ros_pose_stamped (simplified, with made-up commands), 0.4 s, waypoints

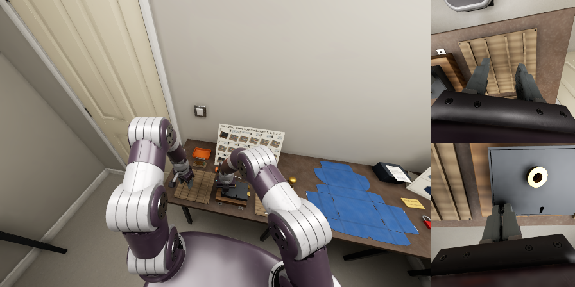R 413 53 983, -1 0 -100, 18 -98 0, 8. L 379 261 1046, 0 -1 -100, 33 94 -1, 46. Base. Camera 21 19 1748, 69 15 -70, 22 -98 0
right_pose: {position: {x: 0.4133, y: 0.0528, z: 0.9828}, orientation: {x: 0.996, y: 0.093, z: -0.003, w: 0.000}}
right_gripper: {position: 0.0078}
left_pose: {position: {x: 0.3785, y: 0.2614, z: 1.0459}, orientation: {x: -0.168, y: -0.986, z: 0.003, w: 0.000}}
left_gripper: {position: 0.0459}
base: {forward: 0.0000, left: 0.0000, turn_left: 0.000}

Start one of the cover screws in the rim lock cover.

right_pose: {position: {x: 0.4133, y: 0.0534, z: 0.9874}, orientation: {x: 0.996, y: 0.093, z: -0.003, w: 0.001}}
right_gripper: {position: 0.0005}
left_pose: {position: {x: 0.3789, y: 0.2613, z: 1.0459}, orientation: {x: -0.168, y: -0.986, z: 0.003, w: 0.000}}
